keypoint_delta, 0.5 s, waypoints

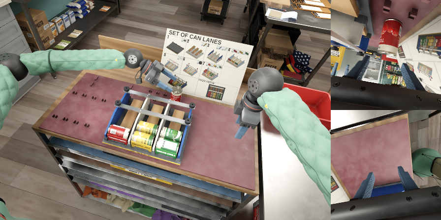R 300 562 425, 0 100 0, -27 0 -96, 56. L 76 635 722, 86 46 -22, 24 0 97, 75. Camera 756, 5 75 66, 100 -7 0

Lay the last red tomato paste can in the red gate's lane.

R500500500 L519570495499500500499500500
